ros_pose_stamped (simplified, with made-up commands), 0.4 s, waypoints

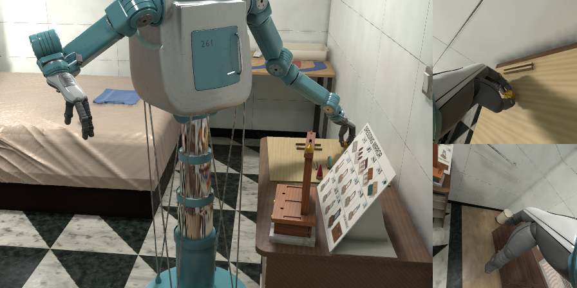R 189 -540 395, -1 1 -100, 100 -1 -1, 96, tips 15 -12 123, 21 106 124, 4 106 125. L 195 683 37, 1 0 -100, -10 -99 0, 18, tips 16 -30 124, 24 -63 126, 6 -63 125. Base. Camera 1310 -1065 832, -69 62 -38, 66 75 1
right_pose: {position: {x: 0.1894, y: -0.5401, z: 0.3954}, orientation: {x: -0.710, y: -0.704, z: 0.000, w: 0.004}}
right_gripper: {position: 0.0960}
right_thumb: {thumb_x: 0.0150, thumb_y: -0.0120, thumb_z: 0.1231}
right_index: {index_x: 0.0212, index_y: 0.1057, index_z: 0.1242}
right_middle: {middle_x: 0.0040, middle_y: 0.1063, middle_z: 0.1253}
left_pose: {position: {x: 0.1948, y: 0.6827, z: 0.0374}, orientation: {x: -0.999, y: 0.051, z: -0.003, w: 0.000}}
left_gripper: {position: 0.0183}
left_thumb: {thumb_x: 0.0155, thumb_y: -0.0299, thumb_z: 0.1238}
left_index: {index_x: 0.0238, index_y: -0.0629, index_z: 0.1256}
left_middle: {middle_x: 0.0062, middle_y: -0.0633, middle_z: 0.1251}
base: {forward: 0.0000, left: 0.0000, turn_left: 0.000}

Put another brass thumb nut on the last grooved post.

right_pose: {position: {x: 0.1893, y: -0.5402, z: 0.3951}, orientation: {x: -0.710, y: -0.704, z: 0.000, w: 0.004}}
right_index: {index_x: 0.0212, index_y: 0.1056, index_z: 0.1243}
left_pose: {position: {x: 0.2499, y: 0.5740, z: 0.1125}, orientation: {x: -0.988, y: 0.155, z: -0.002, w: -0.003}}
left_gripper: {position: 0.0034}
left_thumb: {thumb_x: 0.0164, thumb_y: -0.0389, thumb_z: 0.1215}
left_index: {index_x: 0.0228, index_y: -0.0585, index_z: 0.1240}
left_middle: {middle_x: 0.0062, middle_y: -0.0600, middle_z: 0.1236}
base: {forward: 0.0001, left: -0.0001, turn_left: 0.000}
